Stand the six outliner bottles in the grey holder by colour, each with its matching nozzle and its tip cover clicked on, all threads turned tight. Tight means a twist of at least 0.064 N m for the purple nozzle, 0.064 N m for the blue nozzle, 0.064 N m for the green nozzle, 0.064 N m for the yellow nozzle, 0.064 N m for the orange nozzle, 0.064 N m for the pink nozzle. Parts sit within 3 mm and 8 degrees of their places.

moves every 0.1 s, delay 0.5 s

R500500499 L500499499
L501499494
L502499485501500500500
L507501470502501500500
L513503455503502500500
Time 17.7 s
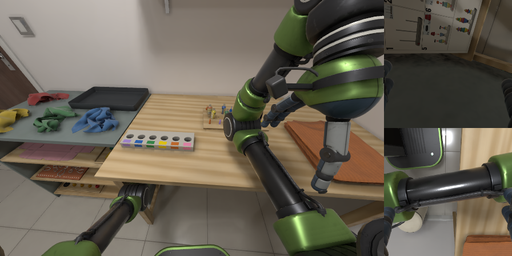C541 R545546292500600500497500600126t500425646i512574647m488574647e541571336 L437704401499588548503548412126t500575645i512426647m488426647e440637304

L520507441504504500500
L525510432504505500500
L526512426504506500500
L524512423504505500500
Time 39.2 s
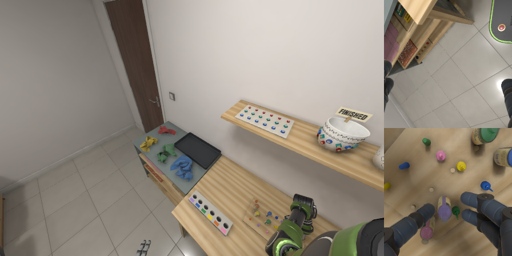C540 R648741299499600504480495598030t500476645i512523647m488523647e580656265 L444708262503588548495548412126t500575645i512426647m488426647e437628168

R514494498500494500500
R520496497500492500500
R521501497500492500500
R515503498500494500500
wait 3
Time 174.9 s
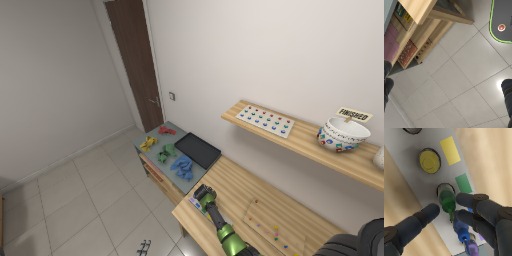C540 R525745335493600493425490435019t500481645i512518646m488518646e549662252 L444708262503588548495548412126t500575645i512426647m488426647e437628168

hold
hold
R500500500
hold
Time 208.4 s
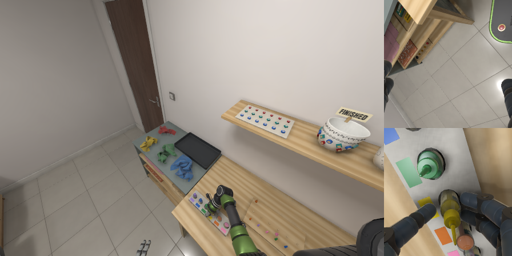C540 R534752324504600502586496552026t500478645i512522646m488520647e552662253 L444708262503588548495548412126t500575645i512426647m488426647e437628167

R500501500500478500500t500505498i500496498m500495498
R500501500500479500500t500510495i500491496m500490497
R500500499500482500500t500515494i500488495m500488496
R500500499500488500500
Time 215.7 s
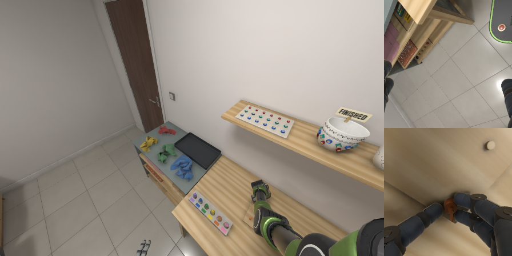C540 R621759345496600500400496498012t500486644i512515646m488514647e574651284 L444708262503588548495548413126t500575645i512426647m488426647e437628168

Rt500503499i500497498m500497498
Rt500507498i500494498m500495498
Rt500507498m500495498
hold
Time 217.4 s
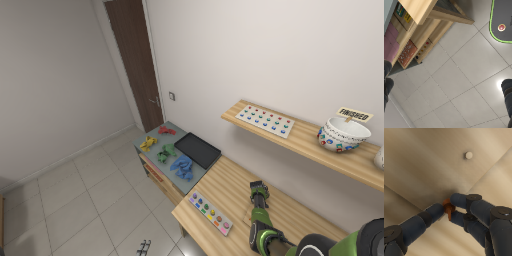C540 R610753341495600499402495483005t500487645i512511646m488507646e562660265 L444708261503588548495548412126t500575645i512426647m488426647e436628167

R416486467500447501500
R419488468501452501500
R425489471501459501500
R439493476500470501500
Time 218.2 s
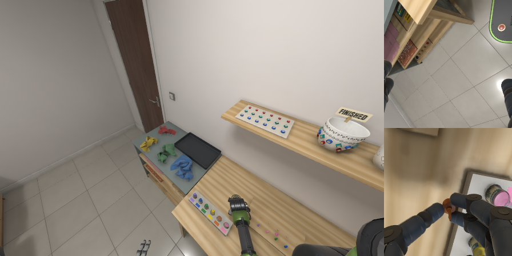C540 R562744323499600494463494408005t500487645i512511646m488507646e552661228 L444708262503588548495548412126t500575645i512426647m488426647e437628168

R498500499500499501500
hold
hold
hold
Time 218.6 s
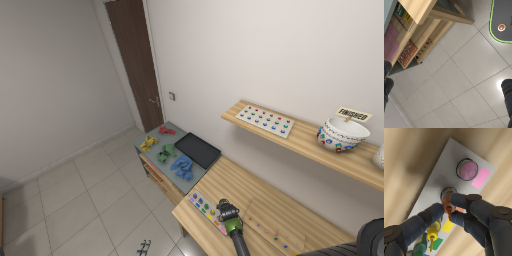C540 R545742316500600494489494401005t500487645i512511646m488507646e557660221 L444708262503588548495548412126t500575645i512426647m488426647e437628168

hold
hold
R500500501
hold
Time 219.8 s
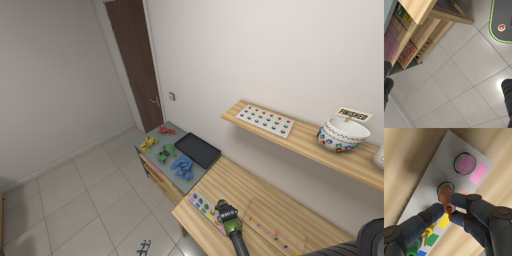C540 R544742316500600494491494401005t500487645i512511646m488507646e557660221 L444708262503588548495548412126t500575645i512426647m488426647e437628168

hold
hold
R500500500
R500498500
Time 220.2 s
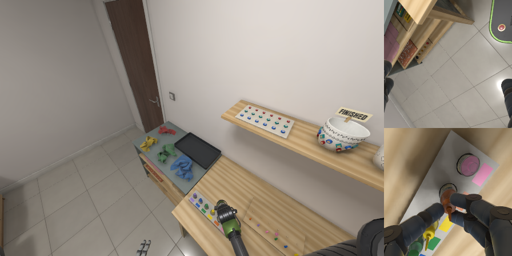C540 R544744317502600496491496401005t500487645i512511646m488507646e557660221 L444708262503588548495548412126t500575645i512426647m488426647e437628168

R500496499
R500495499
hold
R500497500
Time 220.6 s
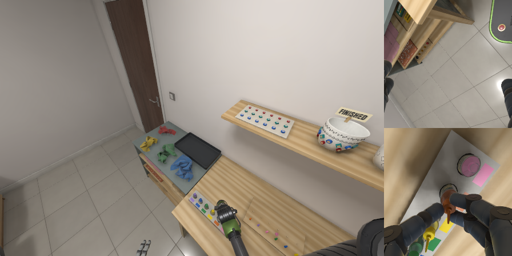C540 R544744317502600496491496401005t500487645i512511646m488507646e557660222 L444708262503588548495548412126t500575645i512426647m488426647e437628168

hold
hold
hold
R500501500500500499500
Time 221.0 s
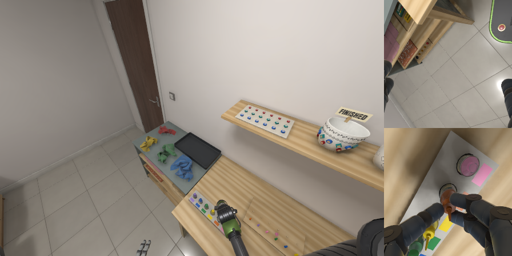C540 R544743316502600496491496401005t500487645i512511646m488507646e557660221 L444708262503588548495548412126t500575645i512426647m488426647e437628168

R500503500501500499500
R500504500m500498499
R500504500
R500504500
R500504500
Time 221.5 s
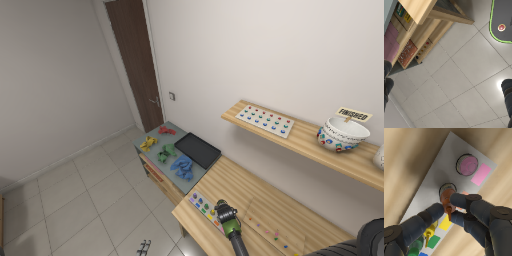C540 R544742316503600496491496401005t500487645i512511646m488507646e557660221 L444708262503588548495548412126t500575645i512426647m488426647e437628168

hold
hold
hold
hold
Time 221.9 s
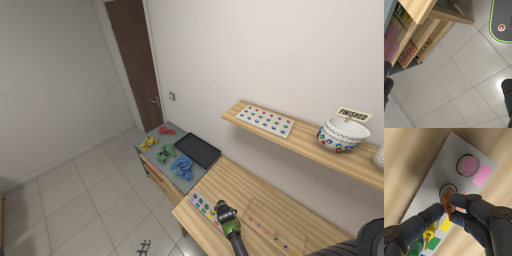C540 R544743316503600497491497400005t500487645i512511646m488508646e558660221 L444708262503588548495548412126t500575645i512426647m488426647e437628168

R500501500t500509496i500491496m500495498
R500502500500503500500
R500503501500516500500m500494498
R500503500500532500500
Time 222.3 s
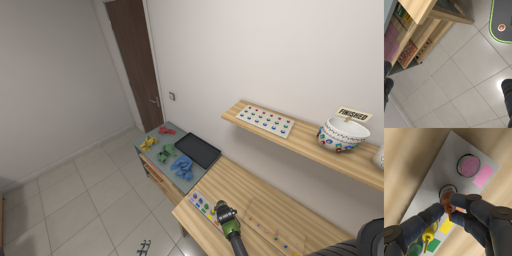C540 R544744316503600497491497400005t500487645i512511646m488508646e558660221 L444708262503588548495548412126t500575645i512426647m488426647e437628168

R501503500500550500500
R501502501500563500500
R502502502500571499500
R502502501500574499500
R502502501500575498500
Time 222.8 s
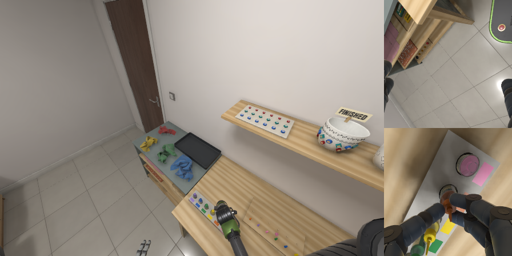C540 R544745317503600496482497402004t500488644i512510646m488507646e558660222 L444708262503588548495548412126t500575645i512426647m488426647e437628168

R502502500499575499500
R502502499499575499500
R502502499498575499500
R501502498498575499500
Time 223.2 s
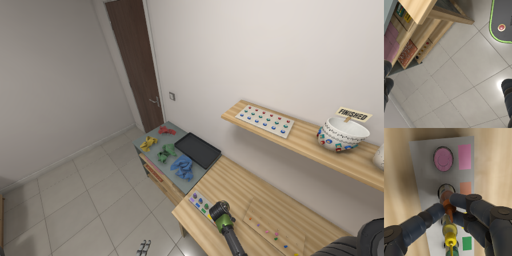C540 R544745317499600495420496441004t500488644i512510646m488507646e557662231 L444708262503588548495548413126t500575645i512426647m488426647e437628168

R501502498498575500500
R501502498501575501500
R501502498503575503500
R501502497503575503500
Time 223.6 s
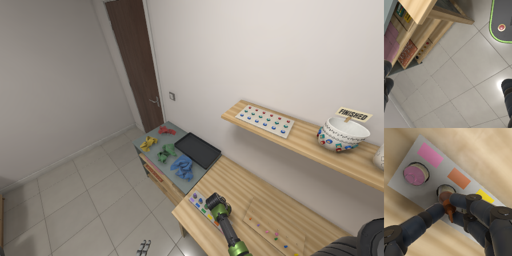C540 R545745316496600498400496507004t500488644i512510646m488507646e554662240 L444708262503588548495548413126t500575645i512426647m488426647e437628168

R500502498500576503500
R499502499497576502500
R499502499494575502500
R499502500495575502500
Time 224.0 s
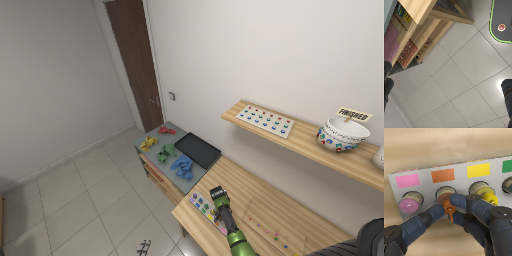C540 R545745316495600503437495577004t500488644i512510646m488507646e552662248 L444708262503588548495548412126t500575645i512426647m488426647e437628168

R499502500496575502500
R499502500498576502500
R498502500500576502500
R498502499500576502500
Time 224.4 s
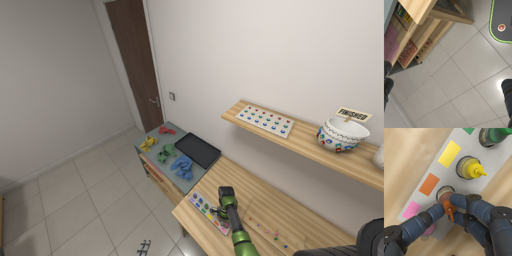C540 R545745316498600507523493597004t500488644i512510646m488507646e553662247 L444708262503588548495548413126t500575645i512426647m488426647e437628168

R498502500500576501500
R499502500501576501500
R499502501501575501500
R499502501501572501500
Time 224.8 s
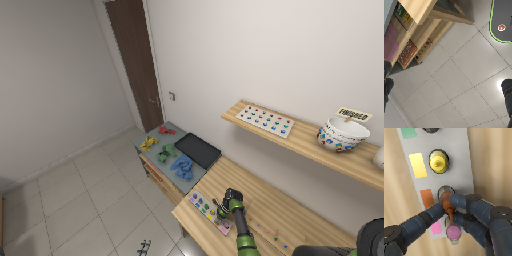C540 R545745316501600505581496558004t500488644i512510646m488507646e553662243 L444708262503588548495548412126t500575645i512426647m488426647e437628168

R500502501501569501500
R499502501502564501500
R499502501502558500500
R499501501503544500500
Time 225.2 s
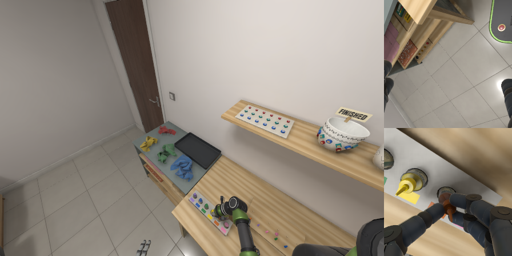C540 R544746316505600502596495471004t500488644i512510646m488507646e552661229 L444708262503588548495548412126t500575645i512426647m488426647e437628168

R499501502502527501500
hold
R500502500501505500500
R500502500
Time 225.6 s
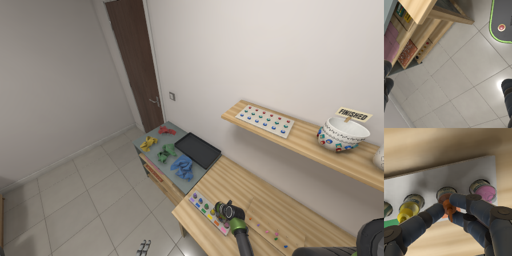C540 R544746316505600498553495415004t500488644i512510646m488507646e554660222 L444708262503588548495548413126t500575645i512426647m488426647e437628168

hold
hold
Rm500496498
R500501500t500504499i500496499m500498500
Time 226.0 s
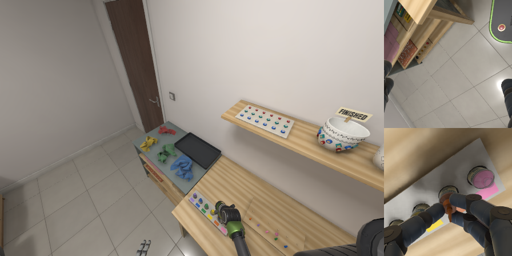C540 R544745317504600498532497405004t500488644i512510646m488507646e555660221 L444708262503588548495548412126t500575645i512426647m488426647e437628168

Rt500499500i500501500m500501500
R500500500t500498500i500501500m500501500
R500500500499497500500t500497500i500502500m500503500
R500500500496484500500t500496500i500504500m500504500
R499500501493468501500m500504500
R498500501493450501500t500499500i500503500m500503500
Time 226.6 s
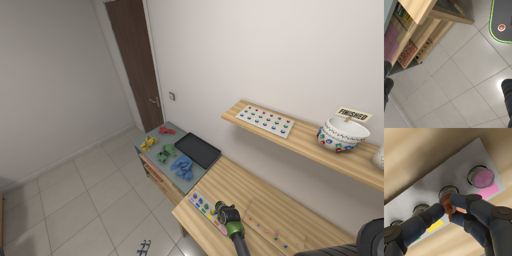C540 R544745317505600499531497405006t500487644i512511646m488508647e555660220 L444708262503588548495548412126t500575645i512426647m488426647e437628168

R498499500496437501500i500502500m500506500
R498499500498429501500t500499501i500502500m500506500
R499499499500426501500i500502500
R500499499500425501500t500498501
R500499499500425501500
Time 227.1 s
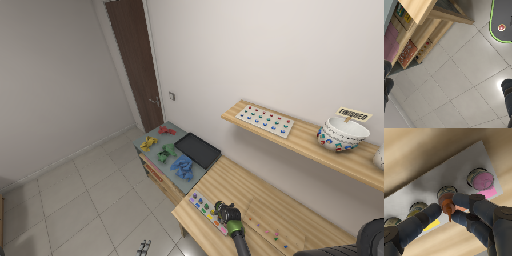C540 R544746316506600494549492413014t500483644i512515646m488512646e554660224 L444708262503588548495548413126t500575645i512426647m488426647e437628168

R501499499500425501500
R502500498499426501500
R502500498499426500500
R503500499499426500500
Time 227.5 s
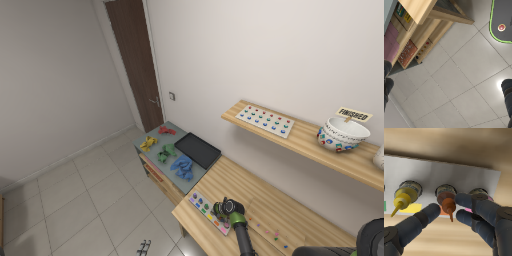C540 R544746315509599496591490461018t500482645i512517646m488517646e552661229 L444708262503588548495548412126t500575645i512426647m488426647e437628168

R503500499499426499500
R503499499498426499500
R502499500498426499500
R502499500499426499500
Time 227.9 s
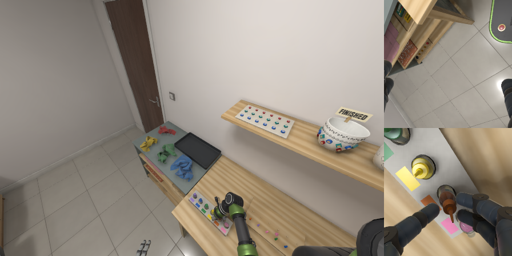C540 R544745315508600505591490540020t500481645i512518646m488518646e553662238 L444708262503588548495548412126t500575645i512426647m488426647e437628168

R502499501499425500500
R502499501499425500500
R501500502499425499500
R501500502500426499500
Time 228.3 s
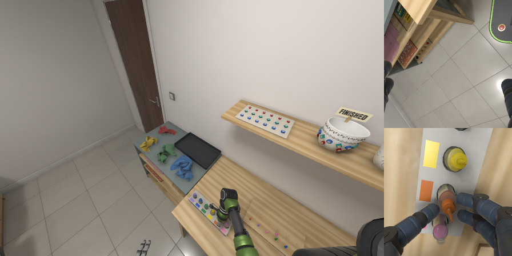C540 R545746315503599510534490593020t500481645i512518646m488518646e553662244 L444708262503588548495548412126t500575645i512426647m488426647e437628168

R501500502500426499500
R500499501500426499500
R500499501500425499500
R499500501500425499500
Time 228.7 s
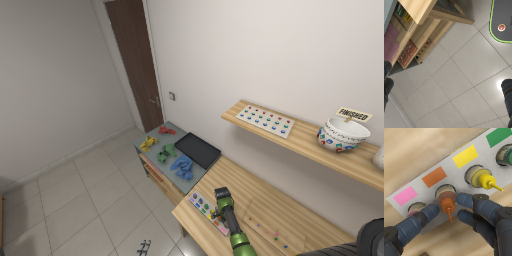C540 R545745316494600508446490584020t500481645i512518646m488518646e553662245 L444708262503588548495548412126t500575645i512426647m488426647e437628167

R499500501501425499500
R498500501501426500500
R498499500501426500500
R498499501501427500500
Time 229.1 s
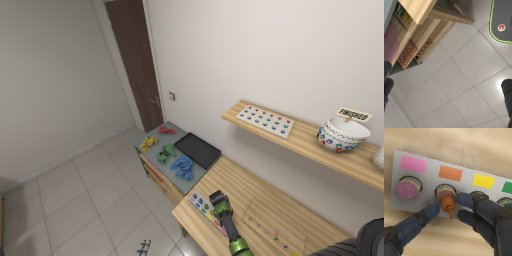C540 R545745317491600503405490529020t500481645i512518646m488518646e554662241 L444708262503588548495548412126t500575645i512426647m488426647e437628168

R498499501502433500500
R499499501502442500500
R499499501502460500500
hold
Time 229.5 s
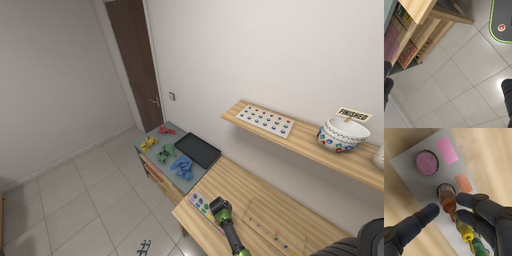C540 R545746317492599493419490442020t500481645i512518646m488518646e556661230 L444708262503588548495548412126t500575645i512426647m488426647e437628168

R500500501
hold
hold
hold
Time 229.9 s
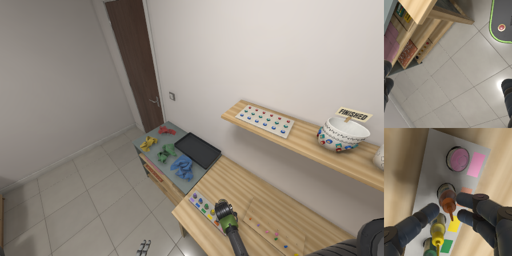C540 R544745317499599490478490403020t500481645i512518646m488518646e556661225 L444708262503588548495548412126t500575645i512426647m488426647e437628168

Rt500504500i500497500m500496500
R500501500i500496500
R500502500t500505500i500496500m500496500
Rt500504500i500496500m500495500
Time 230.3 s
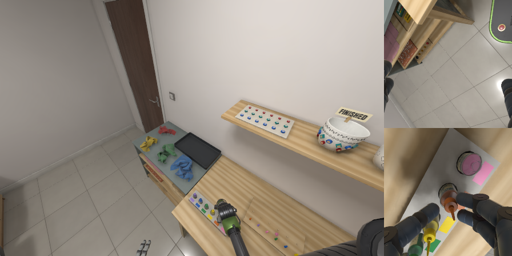C540 R544745317500600491490491401020t500481645i512518646m488518646e556660224 L444708262503588548495548412126t500575645i512426647m488426647e437628168

R500502500t500504500i500496500
R500502500500502501500t500502500i500501500m500495500
R501502500500515501500t500499500i500501500m500495500
R502501500500532500500m500495500
R502501500500549500500m500495500
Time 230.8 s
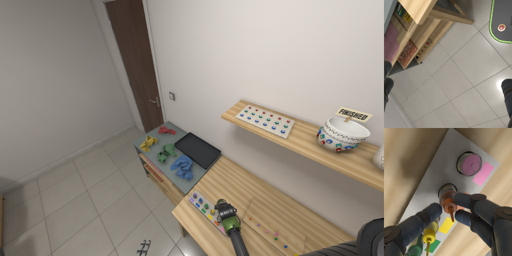C540 R544746317500600491490491401012t500486645i512514646m488514646e556660224 L444708262503588548495548412126t500575645i512426647m488426647e437628168

R502500500500562500500t500504499i500497499m500498499
R503500501500569499500t500510496i500493497m500495497
R503500500500573499500t500515493i500489496m500491495
R503500500500573499500t500515493i500488495m500491495
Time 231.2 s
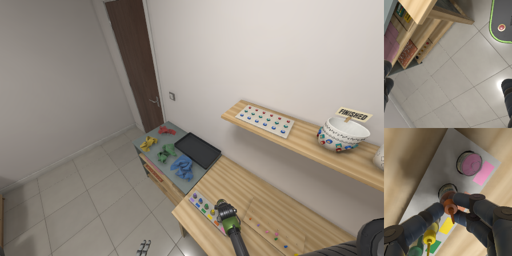C540 R544746317499600491486491401008t500487646i512515647m488510647e556660225 L444708262503588548495548412126t500575645i512426647m488426647e437628168

R502499499500574499500i500487495m500494497
R502499498500573499500t500512495
R501499498499574499500t500511495i500485494
R501500498499573499500
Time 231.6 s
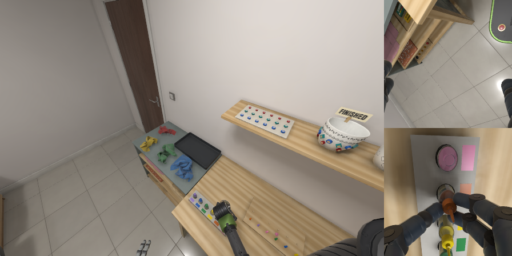C540 R545746316492599493427490433004t500488645i512514646m488504645e556662231 L444708262503588548495548412126t500575645i512426647m488426647e437628168

R501500498499573499500
R500500498499573499500
R500500497499573500500
R499500498499573500500
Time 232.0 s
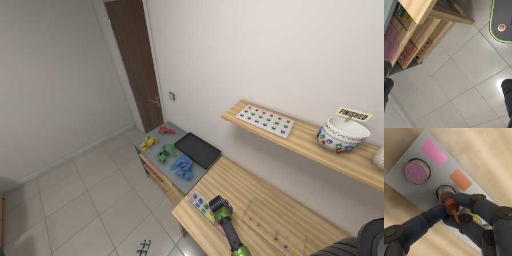C540 R545747316490599500401490496000t500491644i512515647m488500643e555662237 L444708262503588548495548412126t500575645i512426647m488426647e437628168

R498500498499573501500
R498500499499574501500
R497500500499574501500
R497500501500574501500
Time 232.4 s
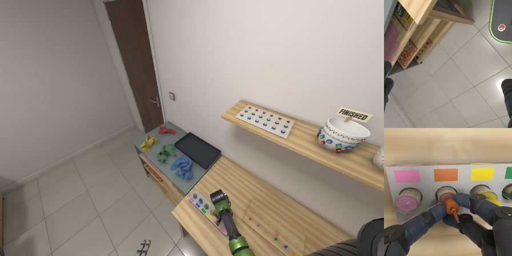C540 R545747316494600507428490569000t500491644i512515647m488500643e553662244 L444708262503588548495548412126t500575645i512426647m488426647e437628168

R497500501500574501500
R497500501500574501500
R497500502500574501500
R497500502500574501500
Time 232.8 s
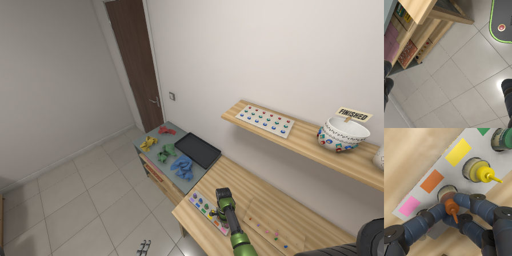C540 R545747315501600509499491600000t500491644i512515646m488500643e553662246 L444708262503588548495548412126t500575645i512426647m488426647e437628168

R498500502500573501500
R499500502501567501500
R499500501501558501500t500509497i500485494
R499500501501539501500t500507497i500486494m500500501
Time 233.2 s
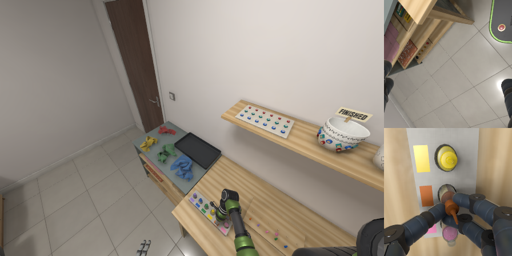C540 R544747315507600506571490570000t500491644i512514646m488499642e553662242 L444708262503588548495548412126t500575645i512426647m488426647e437628168

Rt500511495i500488496m500499500
R500500499500509500500
R500500499500503500500t500512494
Rm500498499
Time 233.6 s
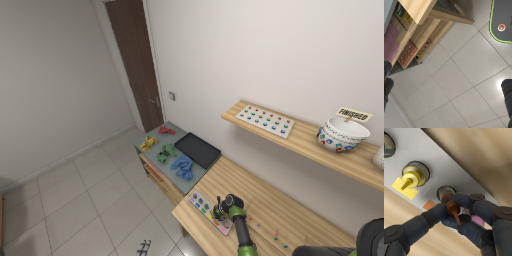C540 R544747316509600499600491499000t500492643i512514646m488498642e552662235 L444708262503588548495548412126t500575645i512426647m488426647e437628168

hold
Rt500511495m500499500
Rt500504498i500493497m500506502
R501499498t500491501i500504499m500519504
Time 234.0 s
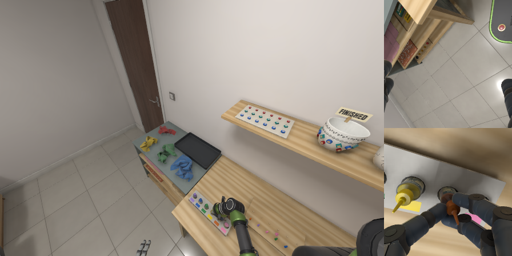C540 R543747316508600497594491466000t500491644i512514646m488498642e552662230 L444708262503588548495548412126t500575645i512426647m488426647e437628168

Rt500483502i500511500m500526505
R501498498t500482503i500511500m500527506
Rt500488501i500508499m500528505
R501499500500496500500m500519502
R500501500499478501500i500501500m500505500
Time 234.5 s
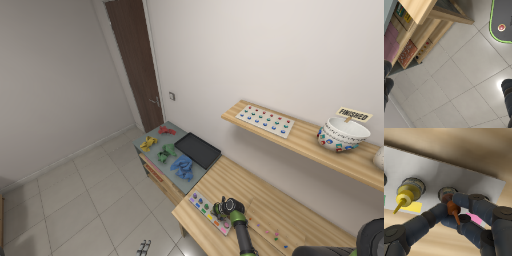C540 R543747316508600497593492465000t500492643i512514647m488497642e552662230 L444708262503588548495548412126t500575645i512426647m488426647e437628168

R500504501499457502500i500499500m500498500
R500506501499440503500
R501508501499434503500m500497500
R500510500499444503500
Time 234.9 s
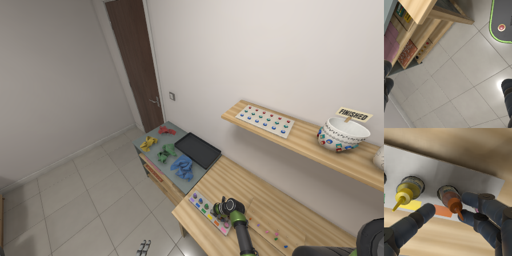C540 R544746316508600497593491465032t500475646i512525647m488522646e552661230 L444708262503588548495548412126t500575645i512426647m488426647e437628168

R500513499499460503500
R500510499499478503500
R500506499500490502500
hold
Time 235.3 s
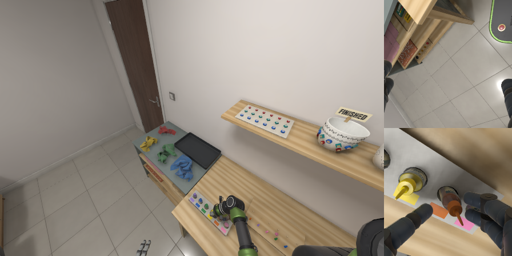C540 R544747316508600499600492499037t500473645i512526646m488527647e552662235 L444708262503588548495548412126t500575645i512426647m488426647e437628168

R500501499500499500500
hold
R500500500
Rt500503500i500497500m500496500
